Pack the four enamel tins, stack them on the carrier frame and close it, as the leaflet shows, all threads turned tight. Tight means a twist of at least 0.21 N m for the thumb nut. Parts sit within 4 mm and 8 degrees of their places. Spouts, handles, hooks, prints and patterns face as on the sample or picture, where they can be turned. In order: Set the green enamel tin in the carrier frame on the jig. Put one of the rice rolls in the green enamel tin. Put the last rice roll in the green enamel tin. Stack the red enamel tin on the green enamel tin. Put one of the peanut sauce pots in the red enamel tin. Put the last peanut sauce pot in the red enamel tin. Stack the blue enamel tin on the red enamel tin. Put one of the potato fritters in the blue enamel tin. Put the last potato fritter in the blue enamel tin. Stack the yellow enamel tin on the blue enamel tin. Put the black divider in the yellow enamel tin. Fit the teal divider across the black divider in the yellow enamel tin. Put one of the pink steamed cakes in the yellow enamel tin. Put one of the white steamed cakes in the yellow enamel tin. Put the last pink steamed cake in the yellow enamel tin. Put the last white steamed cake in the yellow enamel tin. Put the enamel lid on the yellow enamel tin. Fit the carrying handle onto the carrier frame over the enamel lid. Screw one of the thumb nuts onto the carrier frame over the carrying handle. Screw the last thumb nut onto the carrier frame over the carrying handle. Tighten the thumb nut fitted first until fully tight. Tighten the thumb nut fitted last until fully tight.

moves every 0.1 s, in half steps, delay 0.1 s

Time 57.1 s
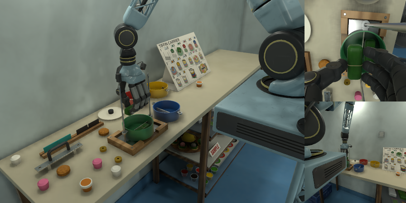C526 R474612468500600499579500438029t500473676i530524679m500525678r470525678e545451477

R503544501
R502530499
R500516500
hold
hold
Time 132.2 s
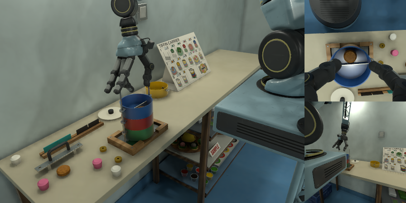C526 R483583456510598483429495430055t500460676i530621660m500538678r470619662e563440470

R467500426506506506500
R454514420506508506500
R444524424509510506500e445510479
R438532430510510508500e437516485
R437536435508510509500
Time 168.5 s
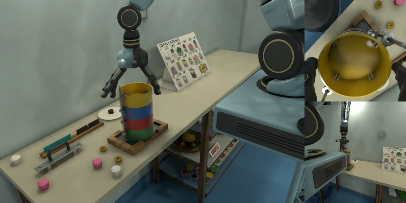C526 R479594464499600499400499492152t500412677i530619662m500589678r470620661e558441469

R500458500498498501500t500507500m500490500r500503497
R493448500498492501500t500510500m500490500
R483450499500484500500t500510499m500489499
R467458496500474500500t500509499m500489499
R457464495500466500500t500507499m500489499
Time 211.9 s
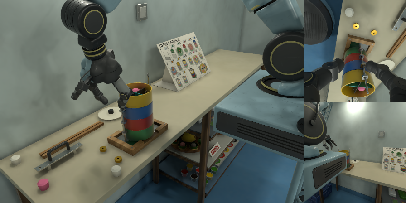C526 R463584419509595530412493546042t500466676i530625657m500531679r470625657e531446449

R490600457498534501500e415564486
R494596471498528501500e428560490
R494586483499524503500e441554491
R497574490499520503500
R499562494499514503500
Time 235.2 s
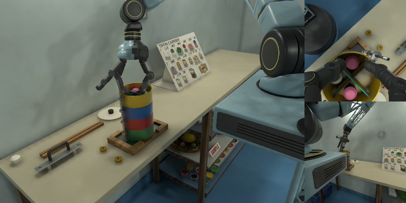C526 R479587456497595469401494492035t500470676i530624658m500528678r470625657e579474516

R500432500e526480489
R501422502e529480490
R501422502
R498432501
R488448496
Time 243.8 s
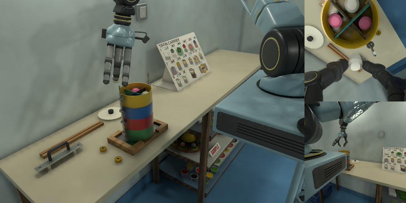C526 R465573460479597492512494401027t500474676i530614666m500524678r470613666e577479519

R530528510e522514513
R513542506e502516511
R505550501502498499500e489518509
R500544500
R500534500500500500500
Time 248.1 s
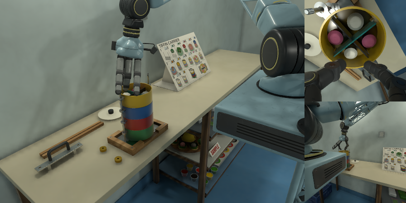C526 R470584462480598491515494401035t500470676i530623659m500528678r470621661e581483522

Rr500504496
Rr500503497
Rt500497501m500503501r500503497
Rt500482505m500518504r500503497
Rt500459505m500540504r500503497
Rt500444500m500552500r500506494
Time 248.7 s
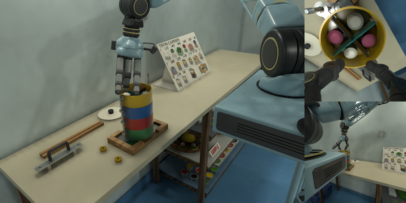C526 R470584462480598491515494401051t500462679i530623659m500537681r470618663e581483522

Rt500452495m500547495
Rt500469494m500529495
Rt500484494
R500498500t500492497m500504499
hold
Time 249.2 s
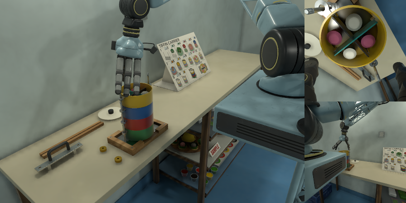C526 R470584462480598491515494401152t500410677i530623659m500591678r470619662e581483522

Rt500498500
R501490497499500498500
R500470493497500495500t500501500
R500458481497500490500
R501456467494498487500
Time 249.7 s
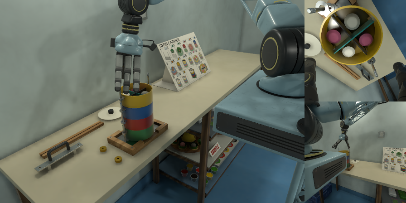C526 R470580461482598490515492401152t500407676i530623659m500591678r470619662e581482522

R503472451493498485500e464498494
R504490441492498484500
R505514439491498482500
R503532444491496482500
R504540460491498485500
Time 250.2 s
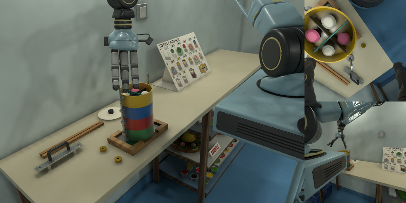C526 R472577447496599483515484402152t500408676i530623659m500591678r470619662e571481519

R503540477494498490500
R502534487497500495500
R500524493
R502516499
R501510502e497514507
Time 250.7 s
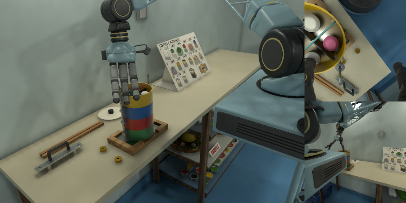C526 R472585442503598480514480403152t500407676i530623659m500591678r470619662e562486520

R500508500e499512505
Re499506503
hold
R501500497
R501500495
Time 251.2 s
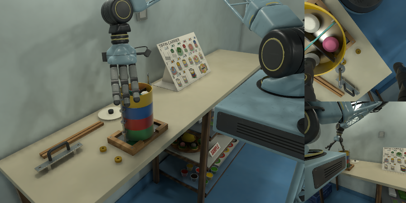C526 R472587442503598480514480403152t500407675i530623659m500591678r470619662e562488520

hold
R501500495
Rt500501501
R501498497
R500496500
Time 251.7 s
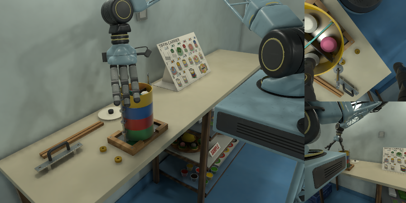C526 R472586441503598480514480403152t500407676i530623659m500591678r470619662e561487520

R500488500
R500478500
R500478500
hold
Rt500499500
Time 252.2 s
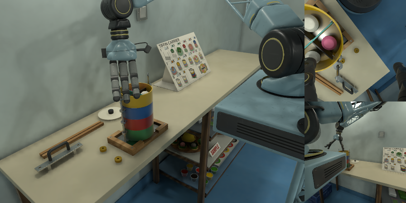C526 R473583441503598480514480403152t500408676i530623659m500591678r470619662e562486519

R500500500
hold
R500488500t500501500
R498470501
R498458501
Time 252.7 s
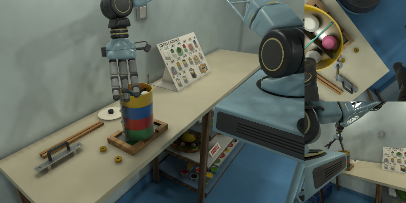C526 R472581441503598480514480403152t500407677i530623659m500591678r470619662e563485519

R497460502499500498500
R497484502
R495516503e491516508
R497540502
R498546501
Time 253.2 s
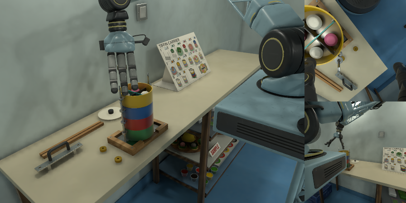C526 R472578442503598479514479403152t500408676i530623659m500591678r470619662e564484519

R500538500
R500528500
R500518500
R500514500
R502508499
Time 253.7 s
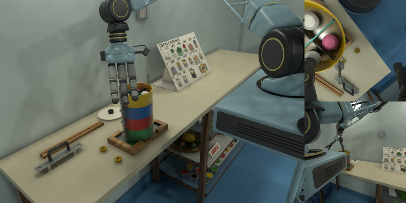C526 R471586442503598479514479403152t500407676i530623659m500591678r470619662e561487520

hold
hold
R503500498
R505500497
R505500497
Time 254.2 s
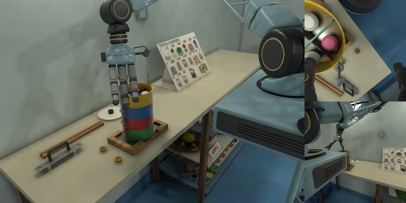C526 R472586442503598480514480403152t500407676i530623659m500591678r470619662e561487520

R503500498
hold
hold
R500496500
R500488500
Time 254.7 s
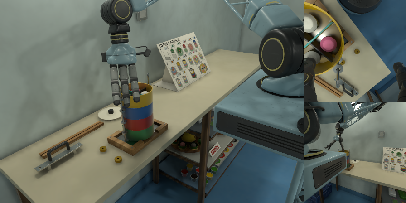C526 R472586441503598480514479403152t500407676i530623659m500591678r470619662e561487520

R500478500
R500478500e507498500
hold
R500496500
hold
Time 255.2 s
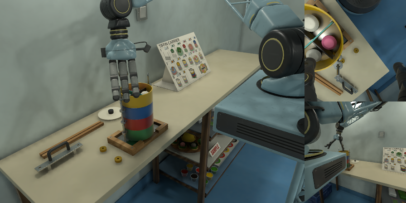C526 R472583441503598479514479403152t500407676i530623659m500591678r470619662e562486519

hold
R502482499
R505464497
R514456489
R522464482
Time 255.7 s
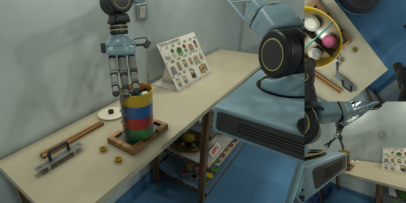C526 R473579441503598479514479403152t500407676i530623659m500591678r470619662e564484519

R528484476
R531506474e510498501
R530528477
R524540481
R515542486
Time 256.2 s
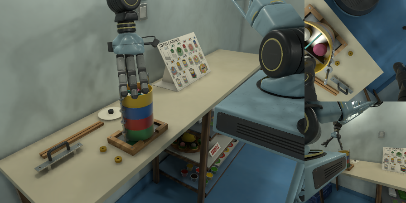C526 R480577435503598480514479403152t500407676i530623659m500591678r470619662e567481518

R508536493
R503526498
R500516500
R499512498
R500510500
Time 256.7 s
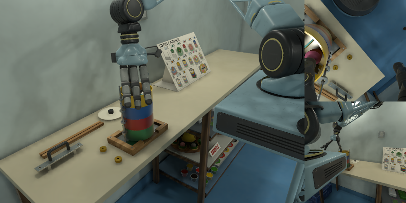C526 R482585434503598479514479403152t500407676i530623659m500591678r470619662e565483518

hold
hold
R503502498
R505500497
R507500496
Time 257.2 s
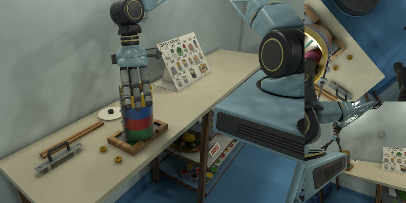C526 R482586433503598480514479403152t500407676i530623659m500591678r470619662e564483518

R507500496
hold
hold
R500496500
R500492500
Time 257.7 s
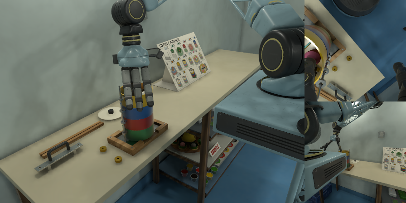C526 R483586433503598480514479403152t500407676i530623659m500591678r470619662e565482518

R500482500e505502504
R500476500
R500482500
hold
hold
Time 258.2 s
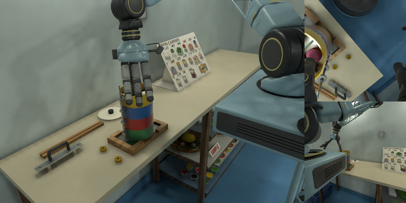C526 R483582433503598479514479403152t500407676i530623659m500591678r470619662e566482518

hold
R502482503
R504462507
R512456516
R517464525
R523484533
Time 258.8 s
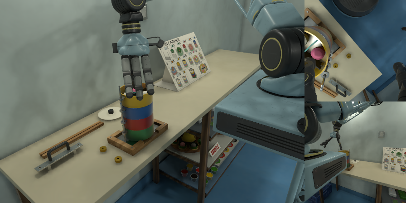C526 R484577434503598480514479403152t500407676i530623659m500591678r470619662e570480518

R525506537
R523530533e530520519
R518542526e519526519
R512544516
R506538510
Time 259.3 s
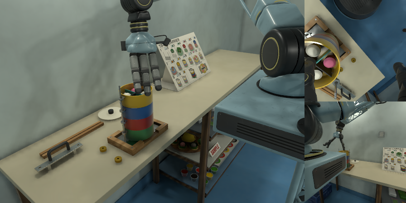C526 R490579442503598479514479403152t500407676i530623658m500591678r470619662e579482521

R504526502
R501518502
R500512500
R500508500
R500504500
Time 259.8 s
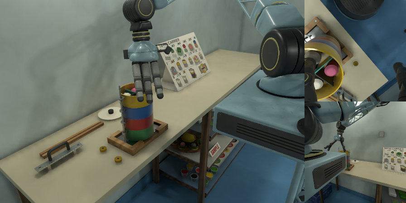C526 R490586444503598479514479403152t500407676i530623658m500591678r470619662e578485523

hold
R502502499
R503502498
R505500497
R505500497
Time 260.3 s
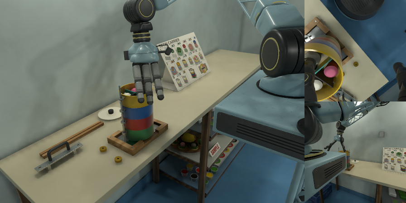C526 R491587444503598480514480403152t500407676i530623658m500591678r470619662e578484522

R503500498498500501500
hold
R500496500
R500492500t500501500
R500484500
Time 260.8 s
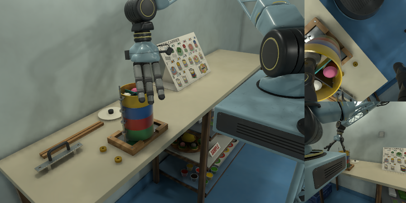C526 R491586443503598479514479403152t500407676i530623658m500591678r470619662e579484522

R501478502
R500482500t500499500
hold
hold
R500500500
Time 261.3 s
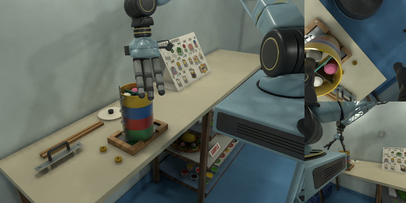C526 R491583443503598479514479403152t500407676i530623658m500591678r470619662e581483522

R500496500
R498480504
R492464507e509494499
R485458514e504496500
R477466521e498500501
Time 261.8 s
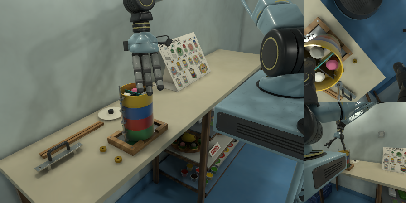C526 R490578444503598479514479403152t500407676i530623658m500591678r470619662e582482521

R469486530e489508502
R466508532e483516506
R468530531e477522509
R473542526e477522509
R484542517e481520507
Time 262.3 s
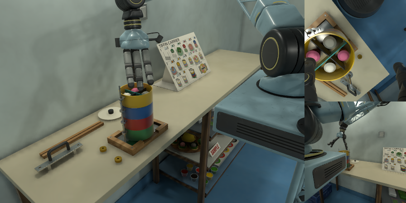C526 R483578452503598479514479403152t500407676i530623658m500591678r470619662e579485523

R491536508e485516507
R497526502e490510503
R500518500e494506501
R501512502e498504501
R501508502e498504501
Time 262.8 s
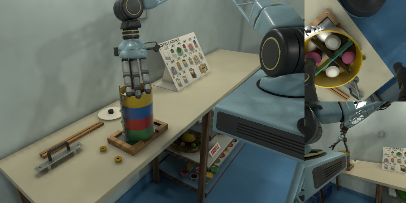C526 R481586453503598479514479403152t500407676i530623658m500591678r470619662e575489525

R500506500
hold
R501502497t500501500
R501500495
R502500492
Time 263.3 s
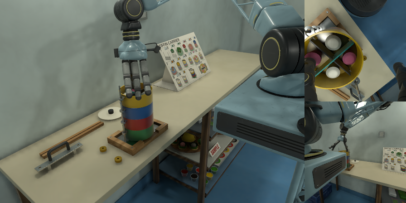C526 R481587453503598480514480403152t500407676i530623658m500591678r470619662e575489524

R502500492t500501500
hold
hold
R499498498
R499492498
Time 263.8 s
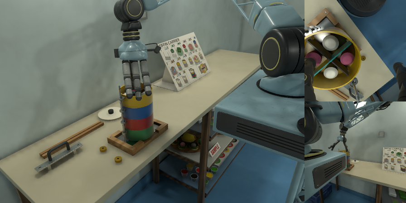C526 R481586452503598480514479403152t500407675i530623658m500591678r470619662e575489524

R500482500
R501476502
R501482502
hold
hold
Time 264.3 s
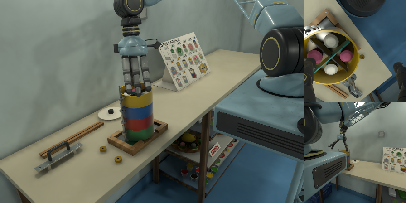C526 R481583452503598479514479403152t500408676i530623658m500591678r470619662e576487524

hold
R500478500t500502500i500501499m500498500
R498458501t500506500m500495500
R496446505t500509500m500492500e509484492
R489452513502498499500t500510500i500502498m500490500e507492496
R477464535502496499500t500511500m500489500
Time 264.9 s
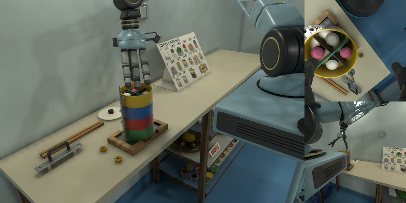C526 R481576452503598479514479403149t500413676i530623659m500585679r470619662e578484522

R464476557504494500500t500509500m500490500
R451492577505494501500t500507500m500490500
R442506589507492500500t500506499m500490499e473524509
R440518593507492500500t500506499m500490499e465532512
R439526596508490502500t500507500m500490500e464532510
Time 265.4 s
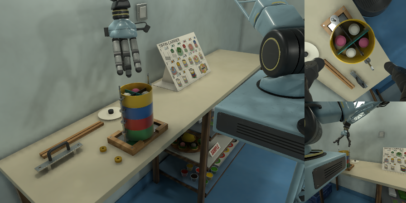C526 R471570468503598483519482403121t500426676i530622659m500569679r470619662e575487523

R440532593509490504500t500508500m500490500e463530508
R441536592511490503500t500508500m500489500e462534507
R440540590511490503500t500508500m500488500e461534505
R444542588509492504500t500508500m500488498e461536505
R446544584509492504500t500509500m500488493e464536506
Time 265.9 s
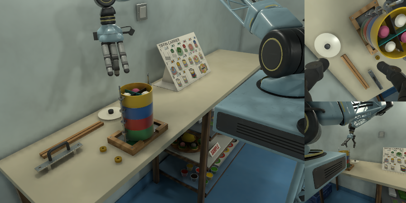C526 R455578492504599489528489405095t500435676i530622659m500554678r470619662e565496525

R452546579509492504500t500509500m500488488e464538506
R456546566507494503500t500509500m500489485
R464544552507496503500t500509500m500490488
R476548538t500509496m500491493
R486554523504498502500t500510491m500497498
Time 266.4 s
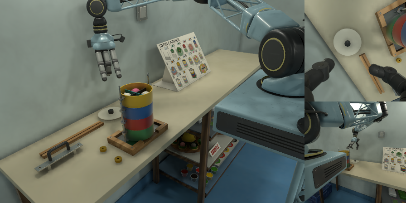C526 R443589511502600494534494406065t500447676i530622659m500535662r470619662e556506527

R495574510t500511486m500497499e492540510
R499588503t500511485m500498500e491550512
R502596499t500511489e491552512
R499588498t500507496m500499500e492544510
R501576497t500497505i500500499m500497499r500504497e492538507
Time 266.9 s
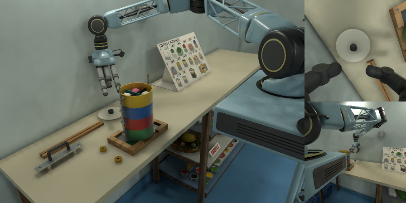C526 R441608514502600496535495406042t500464660i530622659m500529660r470619662e553516529

R500564500t500495504i500503497m500499500r500506495e491534505
R502548499t500499499i500503497e493528504
R500534500t500504496
R500518500m500501500
hold
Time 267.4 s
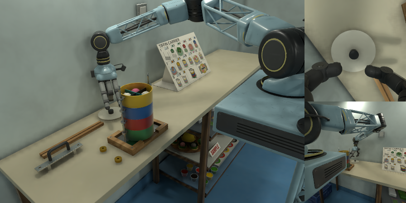C526 R441624514502600496535495406040t500464659i530621661m500528660r470624658e551524530

Rt500503499
Rt500503500i500505496
R500502500
R499518498
R499536498i500501499
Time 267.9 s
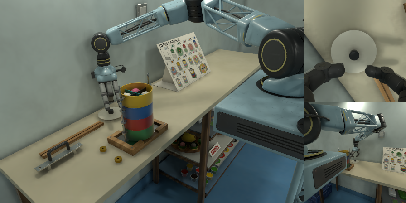C526 R441625514501600496535496406036t500469658i530624658m500529660r470624657e551524530

R499552498
R497558499e489536502
R499554498e492536502
R500544500e494526501
R500532500e496516500
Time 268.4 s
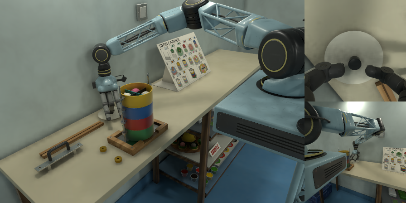C526 R441638513502600496535495406036t500469658i530625657m500529660r470624657e548531530

R500522500e496514500
R502512499
hold
hold
R500500500
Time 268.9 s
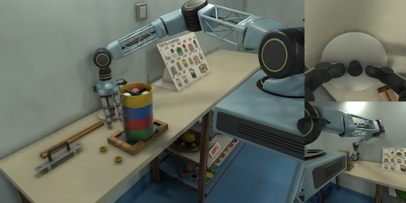C526 R441642513501600496535496406036t500469658i530625657m500529660r470624657e548534531

Rt500502500m500499500
Rt500505500m500495500
R500500500
Rm500495500
Rt500503500m500495500
Rm500495500
Rt500503499m500500501
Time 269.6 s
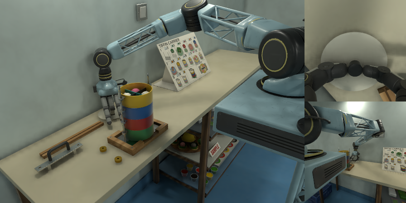C526 R441642513501600496535496406025t500474658i530625657m500522660r470624657e548534531

Rt500500499m500498499
Rt500503498i500496504m500494497r500497503
Rt500505497i500493506m500488494r500493506
Ri500493506r500491508
Rt500507497i500492506m500488495r500492507
Ri500492506r500492506
Ri500492506r500492505
